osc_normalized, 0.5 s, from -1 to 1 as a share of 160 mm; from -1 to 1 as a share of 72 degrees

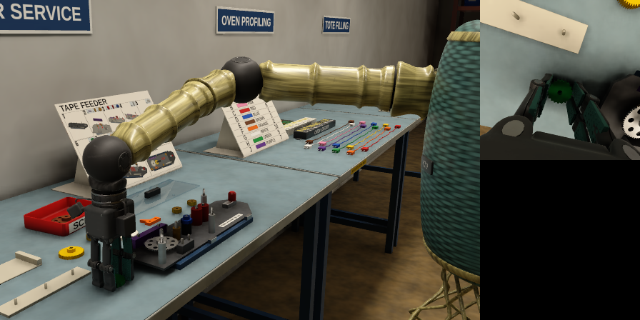R 815 109 22, 0 0 -100, -46 -89 0, 38. Base. Camera 550 985 488, 3 -97 -25, -100 -3 2

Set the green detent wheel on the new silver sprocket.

[-0.023, -0.049, 0.403, 0.000, 0.000, 0.000, 0.50, 0.000, 0.000, 0.000]
